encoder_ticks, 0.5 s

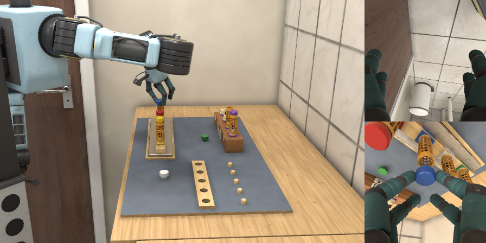R joints 75 59 -83 127 60 -84 -16, 450 -191 1060, 35 -3 -94, 9 100 0, 23, tips 19 -19 131, 19 20 131, -19 14 130, -19 -14 130. L joints 23 31 -128 63 -156 38 -31, 73 338 585, -11 29 -95, -68 -72 -14, 112, tips 19 66 131, 19 -66 131, -19 -66 131, -19 66 131. Torso joints 827. Base. Camera -516 -1171 1463, 69 64 -34, 68 -74 0
2897,2716,1099,3494,2731,1097,1867,23,19,-19,131,19,20,131,-19,14,130,-19,-14,130,2305,2406,591,2761,275,2485,1693,112,19,66,131,19,-66,131,-19,-66,131,-19,66,131,827,0,0,2048

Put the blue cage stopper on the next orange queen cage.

2876,2713,1085,3489,2702,1115,1875,7,19,-12,129,19,8,128,-19,9,128,-19,-9,128,2305,2406,591,2761,275,2485,1693,112,19,66,131,19,-66,131,-19,-66,131,-19,66,131,827,0,0,2048
